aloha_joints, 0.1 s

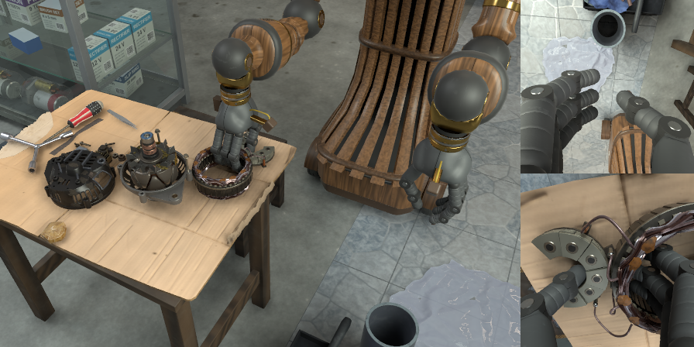R joints 21 -9 86 -6 -106 7, 562 -163 524, 0 4 -100, 99 -11 0, 40, tips 0 -32 145, 23 33 146, 0 26 147, -23 32 146. L joints 26 0 88 0 -114 90, 579 237 577, 0 0 -100, 0 -100 0, 18, tips 0 19 145, 23 -17 146, 0 -17 146, -23 -17 146. Torso joints 497. Camera 1271 288 1242, -64 -37 -68, -48 88 -2
[0.451, 0.000, 1.538, 0.000, -1.990, 1.571, 0.14, 0.000, 0.019, 0.145, 0.023, -0.017, 0.146, 0.000, -0.017, 0.146, -0.023, -0.017, 0.146, 0.364, -0.157, 1.495, -0.112, -1.858, 0.131, 0.32, 0.000, -0.032, 0.145, 0.023, 0.033, 0.146, 0.000, 0.026, 0.147, -0.023, 0.032, 0.146, 0.497]

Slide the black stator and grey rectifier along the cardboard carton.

[0.451, 0.000, 1.539, 0.000, -1.990, 1.571, 0.14, 0.000, 0.020, 0.145, 0.023, -0.017, 0.146, 0.000, -0.017, 0.146, -0.023, -0.017, 0.146, 0.363, -0.157, 1.495, -0.111, -1.856, 0.129, 0.40, 0.000, -0.037, 0.145, 0.023, 0.038, 0.146, 0.000, 0.033, 0.147, -0.023, 0.037, 0.146, 0.497]
